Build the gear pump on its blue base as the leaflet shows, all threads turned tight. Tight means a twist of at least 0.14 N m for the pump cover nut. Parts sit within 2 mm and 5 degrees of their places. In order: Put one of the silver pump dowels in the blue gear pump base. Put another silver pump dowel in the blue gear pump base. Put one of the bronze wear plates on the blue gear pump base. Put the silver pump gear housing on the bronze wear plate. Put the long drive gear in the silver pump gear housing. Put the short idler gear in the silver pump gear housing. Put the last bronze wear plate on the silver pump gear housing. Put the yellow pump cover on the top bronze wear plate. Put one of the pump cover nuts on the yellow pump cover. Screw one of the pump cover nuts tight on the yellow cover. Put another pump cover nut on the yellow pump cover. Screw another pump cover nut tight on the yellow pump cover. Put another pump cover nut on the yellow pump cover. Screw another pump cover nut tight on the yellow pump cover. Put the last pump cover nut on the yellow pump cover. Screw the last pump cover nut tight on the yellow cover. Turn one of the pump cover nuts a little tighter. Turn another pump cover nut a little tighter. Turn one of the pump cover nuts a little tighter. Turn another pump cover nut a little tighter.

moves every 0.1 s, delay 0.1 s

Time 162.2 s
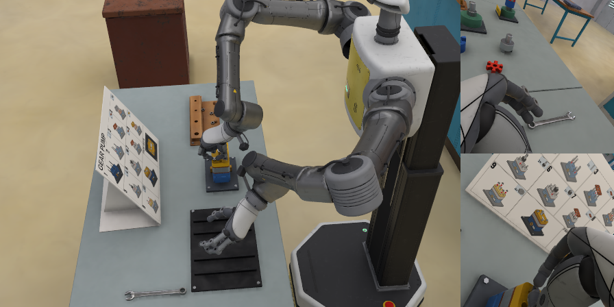C541 R481794576507598519408499540000t518539623i519563624m507547577r489544569e505695627 L479783490422559523513479597068t512491634i526407635m507407635r489456571e562699449

R500501503501562500500t501508497i501494497m500500497r500500497
R501501503501562500500t501509497i501493497m500500497r500500497
R501501504500562500500t501510496m500500497r500500497
R501501504500563500500t501511496i501492496m500500497r500500497
R502501504500559500500t501509497i501494497
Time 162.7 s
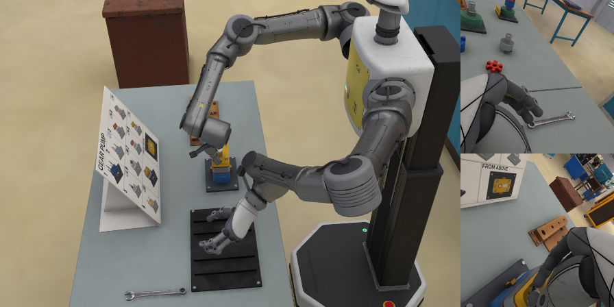C541 R481794576521598503493499600000t518539623i519562624m507547573r490544565e505712620 L479783490422559523513479597068t512491634i526407635m507407635r489456571e562699449

R502500503500539500500t500503499i500498499m500500501r500500501
R502498502500513500500t500499500i500501500m500500502r500500502
R502497501500481500500
R502497500500455500500t500499500i500502500
R502497499500441501500t500499500i500502500
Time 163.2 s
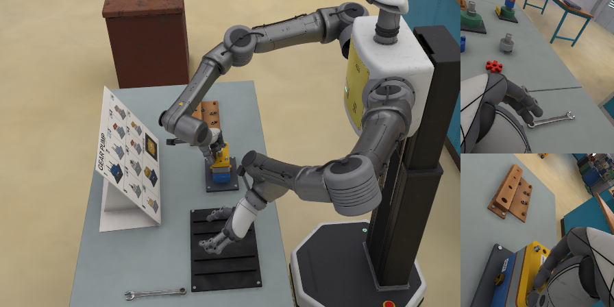C541 R481793576521598500506499600001t518538623i519563624m507547574r490544566e505712621 L479783490422559523513479597068t512491634i526407635m507407635r489456571e562699449

R502498499500439501500t499496500i499503500m500500502r500500503
R502498500500439500500m500500505r500500504
R502498500500439500500t500498499r500500504e500467513
R503499500500439500500r500500503
R504500501500443500500m499500502
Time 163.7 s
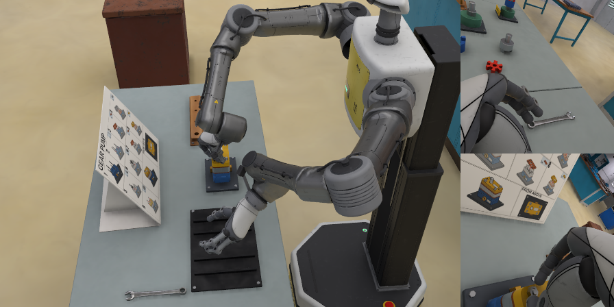C541 R481793576507598520409499540006t517534622i518567624m507547578r490544570e505694627 L479783490422559523513479597068t512491634i526407635m507407635r489456571e562699449

R504499501499464500500
hold
R500499500499498500500
hold
hold
